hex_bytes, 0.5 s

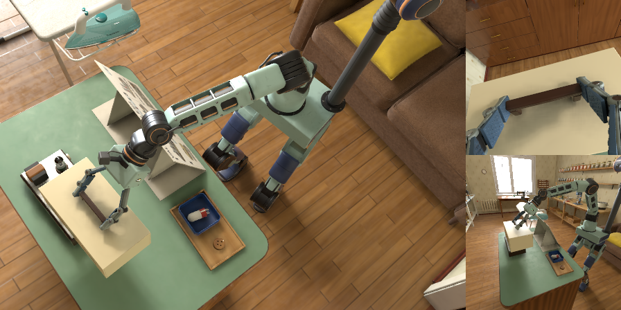R -172 1191 409, -53 68 -50, -68 1 74, 103. Camera 1511, 14 89 44, 99 -16 0

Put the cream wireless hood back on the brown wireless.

7D6DAE85380180C7F7580
